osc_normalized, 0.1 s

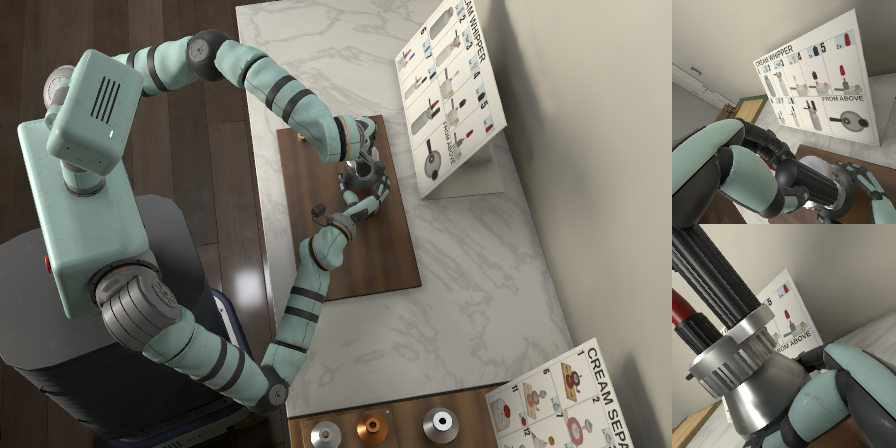R 577 -35 133, 31 95 -9, 95 -31 0, 74, tips 13 -4 105, 18 84 106, 4 83 106. L 565 -69 278, 2 3 -100, -68 -73 -4, 23, tips 13 -22 104, 20 -59 105, 5 -58 105. Base. Camera 235 -810 1469, 16 45 -88, 92 -38 -3

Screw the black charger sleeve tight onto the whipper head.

[0.000, 0.000, 0.000, 0.000, 0.000, 0.000, -0.47, 0.000, 0.000, 0.000, 0.000, 0.000, 0.000, 0.000, 0.000, 0.000, -0.005, -0.002, -0.003, 0.000, 0.000, -0.317, 0.82, 0.000, -0.008, -0.001, -0.001, 0.006, -0.002, 0.000, 0.000, 0.000, 0.000, 0.000, 0.000]
